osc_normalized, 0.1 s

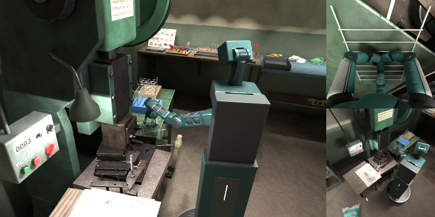R 482 444 801, -2 3 -100, -99 10 2, 1, tips 0 -8 136, 7 4 137, -9 5 137. Base. Camera -989 247 1754, 88 7 -47, 9 -100 3

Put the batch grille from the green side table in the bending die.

[-0.001, 0.000, 0.045, 0.000, 0.000, 0.000, 1.00, 0.000, 0.000, 0.000, 0.000, 0.000, 0.000, 0.000, 0.000, 0.000, 0.000, 0.000, 0.000]
